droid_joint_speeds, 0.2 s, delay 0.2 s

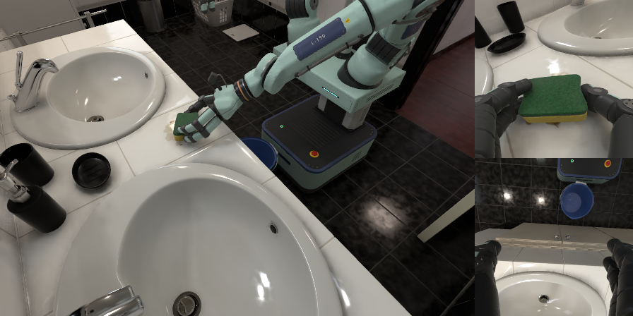R joints -13 19 -1 74 -56 112 -114, 571 -249 1010, 0 0 -100, 0 100 0, 152, tips 0 -92 177, 15 90 178, -15 90 178. L joints 13 38 22 98 -2 -7 48, 822 116 829, 77 -40 -50, -52 -85 -12, 72, tips 0 49 177, 15 -41 178, -15 -51 179. Torso joints 279. Camera 1015 682 1353, -34 -54 -77, -83 56 -3

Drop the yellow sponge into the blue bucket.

[0.00, 0.00, 0.00, 0.00, 0.00, 0.00, 0.00, 0.00, 0.000, 0.000, 0.000, 0.000, 0.000, 0.000, 0.000, 0.000, 0.000, -0.05, 0.19, -0.02, -0.40, -0.08, 0.25, -0.10, 0.63, 0.000, 0.000, 0.000, 0.000, 0.007, 0.000, 0.000, 0.000, 0.000, 0.000]
